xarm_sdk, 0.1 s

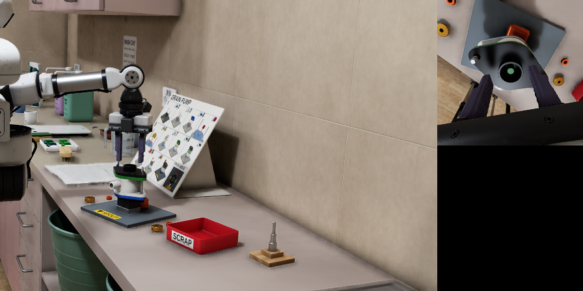R 635 215 1074, 1 0 -100, 77 -63 1, 51. Base. Camera -60 -1390 1434, 51 84 -18, 86 -51 6
arm.set_servo_cartesian([635.1, 215.2, 1074.2, 179.6, -0.1, 50.6])
arm.set_gripper_position(391)
base.move(0.0, 0.0, 0.0)

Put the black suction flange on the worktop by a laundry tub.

arm.set_servo_cartesian([635.1, 215.2, 1071.7, 179.6, -0.1, 50.6])
